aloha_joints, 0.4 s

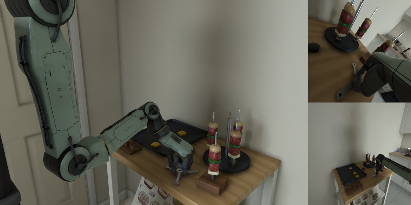R joints -7 -4 106 -35 -88 68, 501 -57 21, 0 0 -100, 44 -90 0, 11, tips 19 33 148, 21 73 150, 8 53 80, -14 49 71. Torso joints 791. Base. Camera -153 -614 584, 65 69 -32, 73 -69 -1
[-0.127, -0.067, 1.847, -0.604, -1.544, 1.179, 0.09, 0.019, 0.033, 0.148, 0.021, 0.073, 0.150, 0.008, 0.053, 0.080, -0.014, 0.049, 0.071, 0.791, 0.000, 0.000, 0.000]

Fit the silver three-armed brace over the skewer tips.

[-0.109, -0.018, 1.993, -0.589, -1.663, 1.031, 0.00, 0.020, 0.045, 0.146, 0.023, 0.063, 0.147, 0.008, 0.054, 0.076, -0.014, 0.051, 0.068, 0.792, 0.000, 0.000, -0.001]
